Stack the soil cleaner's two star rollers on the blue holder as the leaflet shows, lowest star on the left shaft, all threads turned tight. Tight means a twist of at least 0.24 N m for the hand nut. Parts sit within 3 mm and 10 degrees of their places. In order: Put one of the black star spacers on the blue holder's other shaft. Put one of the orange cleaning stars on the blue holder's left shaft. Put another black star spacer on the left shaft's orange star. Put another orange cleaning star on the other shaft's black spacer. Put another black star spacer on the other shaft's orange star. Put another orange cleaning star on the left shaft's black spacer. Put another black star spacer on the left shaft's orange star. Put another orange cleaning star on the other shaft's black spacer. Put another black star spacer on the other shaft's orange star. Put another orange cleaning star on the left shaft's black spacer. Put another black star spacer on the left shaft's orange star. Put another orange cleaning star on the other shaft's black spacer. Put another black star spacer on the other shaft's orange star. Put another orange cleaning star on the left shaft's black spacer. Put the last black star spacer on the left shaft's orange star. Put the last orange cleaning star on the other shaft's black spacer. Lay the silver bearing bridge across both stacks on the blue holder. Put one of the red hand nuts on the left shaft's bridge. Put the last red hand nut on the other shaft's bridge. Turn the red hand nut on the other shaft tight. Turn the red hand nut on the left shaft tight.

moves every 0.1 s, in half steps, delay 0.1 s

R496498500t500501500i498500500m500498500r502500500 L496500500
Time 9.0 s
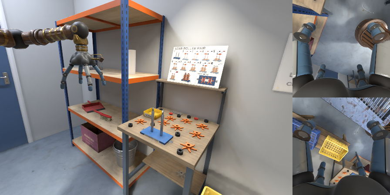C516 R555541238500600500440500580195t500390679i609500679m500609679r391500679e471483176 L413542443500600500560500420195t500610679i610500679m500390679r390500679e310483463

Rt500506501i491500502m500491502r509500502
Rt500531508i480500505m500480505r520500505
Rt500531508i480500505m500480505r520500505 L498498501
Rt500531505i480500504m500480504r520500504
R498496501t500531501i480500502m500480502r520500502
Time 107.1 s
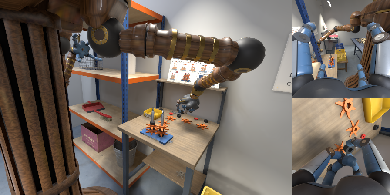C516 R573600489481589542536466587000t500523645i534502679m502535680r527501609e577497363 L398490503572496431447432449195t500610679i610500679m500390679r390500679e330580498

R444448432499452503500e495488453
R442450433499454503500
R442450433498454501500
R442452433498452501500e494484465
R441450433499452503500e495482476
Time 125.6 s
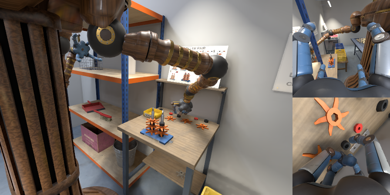C516 R580621526494589545561468572005t500522646i547500679m500547679r527501609e572510402 L398490503573496431447433449195t500610679i610500679m500390679r390500679e331580497

R501514497t500504495
Rt500504496
Rt500504497
Rt500504495
R499500498t500502496i496500501m500496501
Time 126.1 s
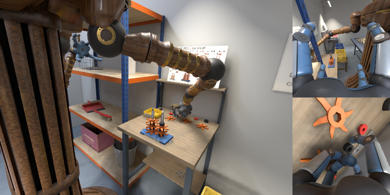C516 R580625526494589545561468572004t500523646i547500679m500547679r527501609e571513403 L398490503572496431447433449195t500610679i610500679m500390679r390500679e330580498

hold
Rt500503496i496500501m500496501
Rt500503495i494500500m500495500
Ri494500499m500494500
Ri493500499m500494500
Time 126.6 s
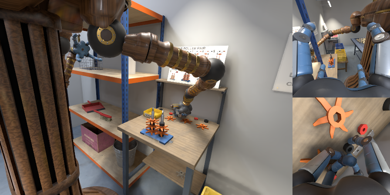C516 R580625526494589545561468572000t500522646i541500680m500541680r528501609e571513403 L398490503572496431447432449195t500610679i610500679m500390679r390500679e330580498

Rt500504496i493500499m500494499
Rm500494499
hold
Rt500503496i497500499m500494499
Ri496501498m501493498
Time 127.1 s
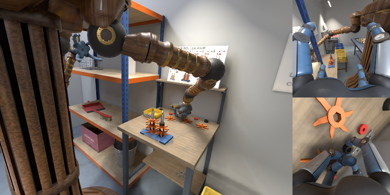C516 R580625526494589545561468572000t500523646i534499679m499535680r527501609e571513403 L398490503572496431447432449195t500610679i610500679m500390679r390500679e330580498

Ri495502498m502492497
Ri494503498m503493497
R498496496t500503495i494505498
R496482495500498500500i494506498m504494497
R492468488500494500500
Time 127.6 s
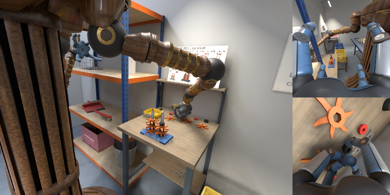C516 R579624526494589545561468572000t500522646i532499679m499532679r528501608e572512402 L398490503572496431447432449195t500610679i610500679m500390679r390500679e330580498

R478458469502482499500
R463454451502470499500e516476454
R454450438500464500500
R449446432498458501500
R445446429499456503500e510486444
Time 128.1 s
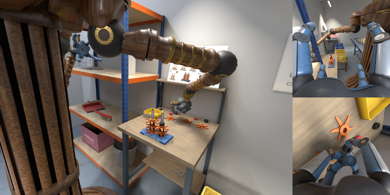C516 R569611512483589542539467586000t500523645i532499679m499532679r527501609e576505388 L398490503572495431447433449195t500610679i610500679m500390679r390500679e331580497

R444444432499456503500e508482447
R442444433499456503500e506480453
R442444433499454503500
R442446433498454501500
R441444433498456501500e502478468
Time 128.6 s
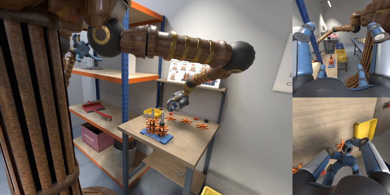C516 R553596494468589531501467594000t500522646i532499679m499532679r527501608e578498373 L398490503572495431447432449195t500610679i610500679m500390679r390500679e331580497

R439444434499456503500e501476475
R440444436499454503500e500478478
R438446437499454503500e500478478
R437448435498456501500e500476482
R437448435498456501500e499474489
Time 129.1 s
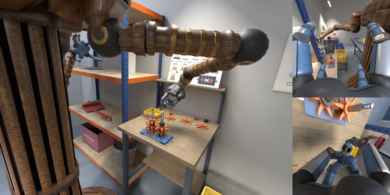C516 R537582475458590516463467587000t500523645i532499679m499532679r527501609e578490364 L398490503573496431447432449195t500610679i610500679m500390679r390500679e330581498

R435450436496456502500e501478493
R438460441499460503500e499482498 Le505498496
R445476447499464503500e499488503
R458490460498474501500
R472502476498484501500
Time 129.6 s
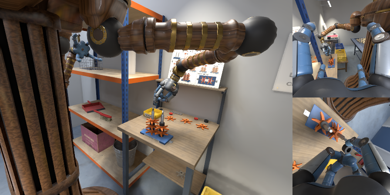C516 R522573460456590501436468570000t500523645i532499679m499532679r527501609e577485361 L398490503572496431447433449195t500610679i610500679m500390679r390500679e330580498

R487504486
R496502495499496503500
hold
hold
R499516498498500501500
